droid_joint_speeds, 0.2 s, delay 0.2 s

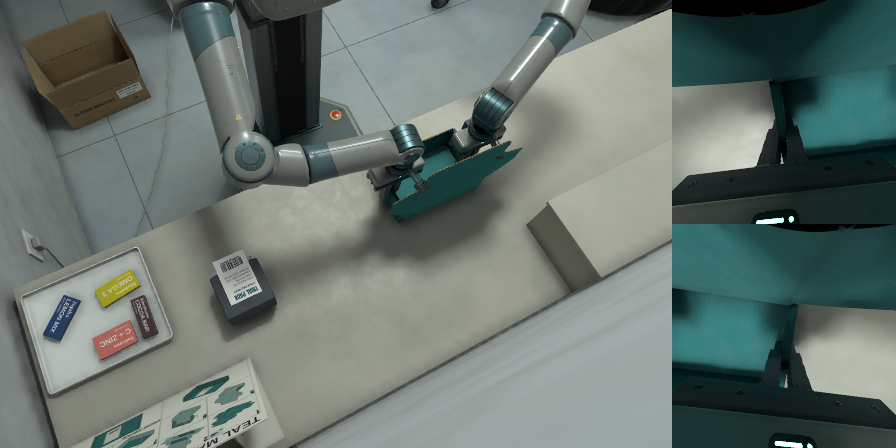R joints 71 12 -94 94 71 -85 82, 546 25 871, 1 -2 -100, 2 -100 2, 10. L joints 80 47 -107 108 74 -69 66, 543 261 865, 1 0 -100, 2 -100 0, 9. Torso joints 801. Base. Camera 971 -382 2084, -31 19 -93, 42 91 5

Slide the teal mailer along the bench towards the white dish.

[0.00, 0.00, 0.00, 0.02, -0.02, 0.01, 0.01, 0.94, 0.00, 0.00, 0.00, 0.00, 0.00, 0.00, 0.00, 0.94, 0.000, 0.000, 0.000, 0.00]
